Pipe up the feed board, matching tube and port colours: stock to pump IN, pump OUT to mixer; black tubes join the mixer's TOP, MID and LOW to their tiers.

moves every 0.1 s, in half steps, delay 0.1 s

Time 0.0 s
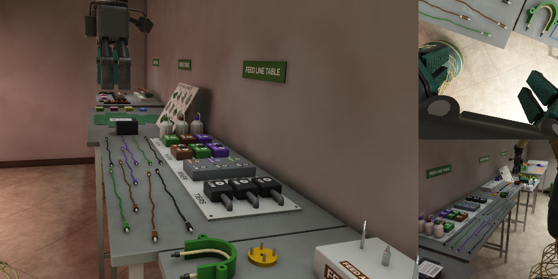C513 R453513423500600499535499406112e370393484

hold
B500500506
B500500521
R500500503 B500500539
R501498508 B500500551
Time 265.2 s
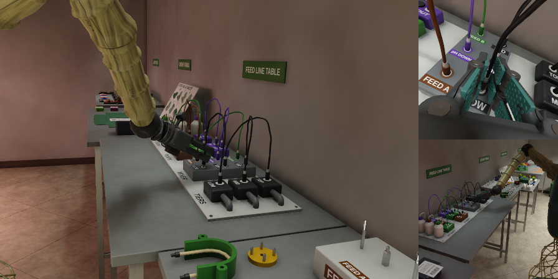C513 R500571518574548546553500415012e439459406

R498506499
hold
R498506499499500502496
R498506499499500502508
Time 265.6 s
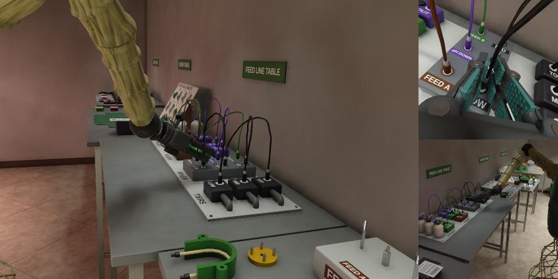C513 R500571518574548546553500415012e439460406

hold
hold
hold
hold
R498504499499500502490
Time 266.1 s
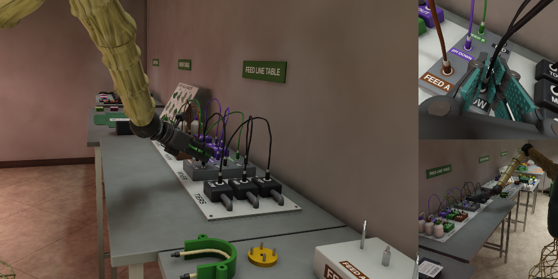C513 R500571518574548546553500415012e439459406

hold
hold
hold
R498510499
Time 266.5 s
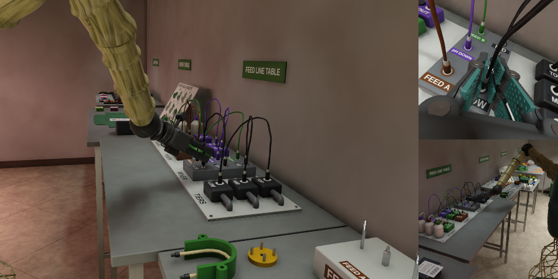C513 R500571518574548546553500415011e439459406

R498522499
R500530497498500503500e508516506
R500532497496500505500e508516506
R498536496e508516506
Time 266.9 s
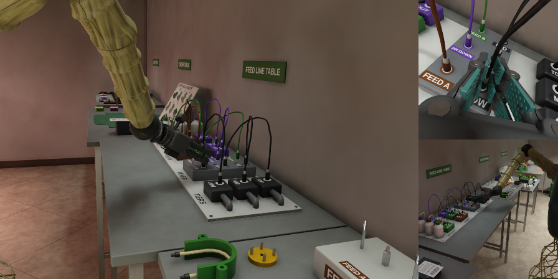C513 R500574518574548546553500415011e440462406

R498534496498500506500e506508509
R500528497e504504508
R500516497498500503500
R500506500499500502500
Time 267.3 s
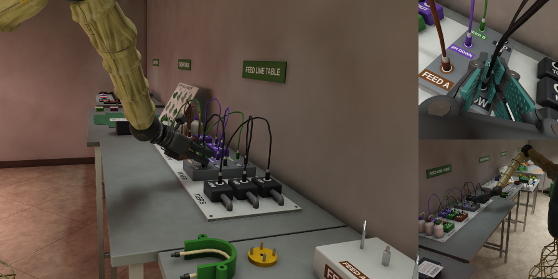C513 R500574518574548546553500415011e440462406

R502500501
R502496501500500500500
hold
hold
hold
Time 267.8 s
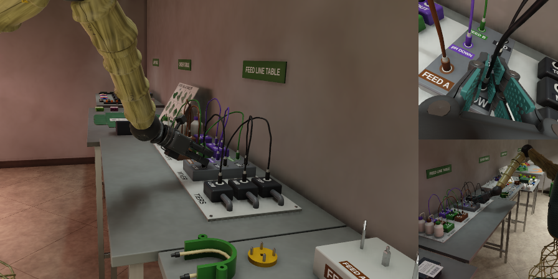C513 R500574518574549547553500415011e440462406

R499498502500500500500
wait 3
R500498500500500500510
R500498500500500500509
R497500500
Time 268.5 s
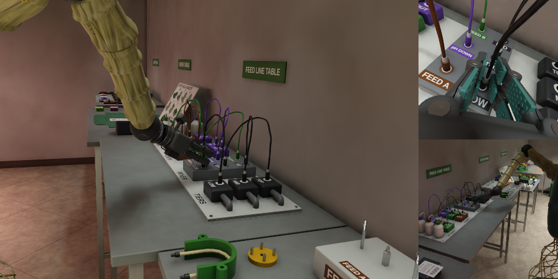C513 R500573518574549547553500415020e440461406

hold
R494496498
R486486492
R470474483
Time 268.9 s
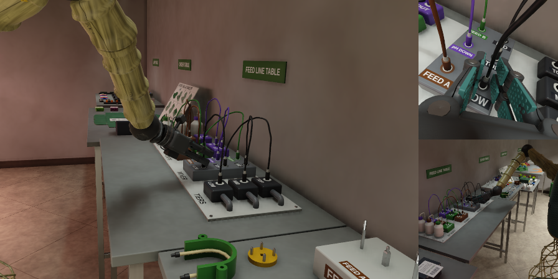C513 R498572517574549547553500415020e439461405

R450458471498500503500
R440444467493500510500e453446456
R443434476486500519500e447434461
R455436487481500526515e446420486
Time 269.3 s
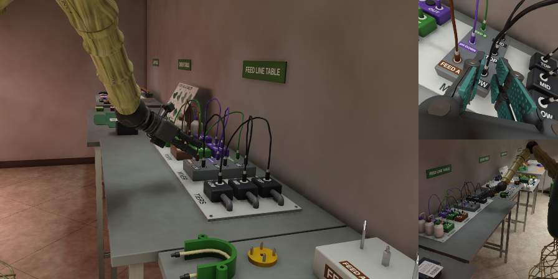C513 R487561511570556544553500415020e429450396

R468444497481500530500e450404518
R476452502481500530529e453394548
R479456505483500527500e453392565
R482460504484500525500e453398572
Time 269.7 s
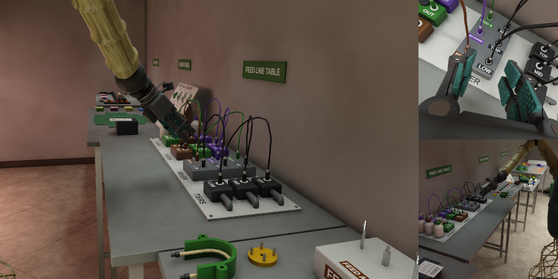C513 R481550511556575535553500415050e419429402

R485464504484500525515e450402582
R488464503486502522500e452412584
R489466505486502519500e465444551
R489466505486500519515e488486506
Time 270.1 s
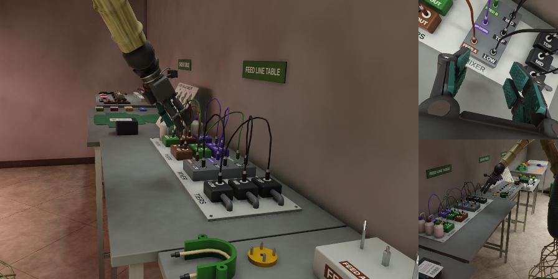C513 R478542511543586526552500415065e410412416

R486470502486498522500e503508482
R487472501488500521500e507514480
R488480503491500516500e508514486
R492488504496500509500e506508492
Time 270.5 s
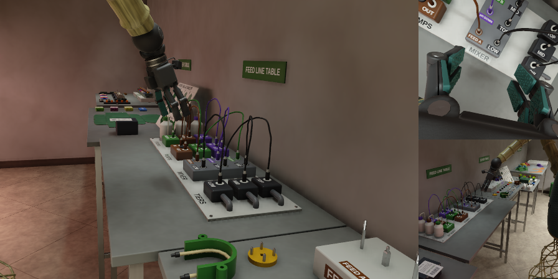C513 R476536511531593519553500415080e410414413

R496494502498500503500
hold
hold
hold
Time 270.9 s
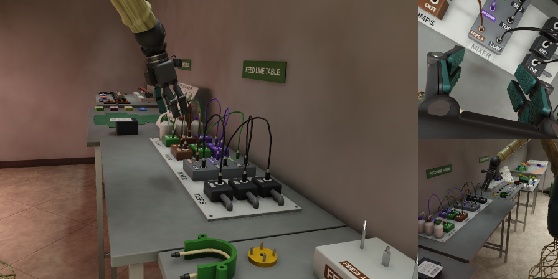C513 R475536512529594518553500415080e411414413

hold
hold
R500500500
hold
